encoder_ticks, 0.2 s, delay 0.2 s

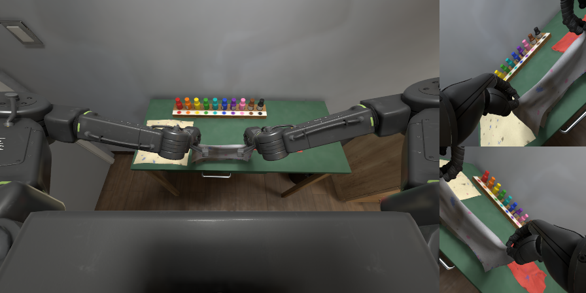R joints 86 42 -122 132 23 -71 103, 407 -108 964, 0 0 -100, 99 14 0, 0, tips 14 40 101, 20 49 105, 5 47 103, -8 36 47, -18 35 42. L joints 77 42 -113 130 23 -75 98, 407 91 963, 0 0 -100, -99 14 0, 0, tips 15 -41 101, 20 -50 105, 5 -46 103, -9 -36 47, -18 -35 42. Torso joints 842. Base. Head 0 62. Camera 118 0 1493, 47 0 -88, 0 -100 0
3022,2527,656,3545,2307,1244,3225,0,14,40,101,20,49,105,5,47,103,-8,36,47,-18,35,42,2928,2522,764,3532,2309,1198,3160,0,15,-41,101,20,-50,105,5,-46,103,-9,-36,47,-18,-35,42,842,0,0,2048,2049,2753

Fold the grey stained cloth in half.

3002,2521,653,3521,2288,1257,3227,0,14,47,98,19,43,102,4,43,102,-9,35,47,-18,34,43,2910,2516,759,3507,2289,1214,3161,0,15,-53,95,19,-40,101,5,-40,100,-9,-36,46,-18,-35,42,842,0,0,2048,2048,2753
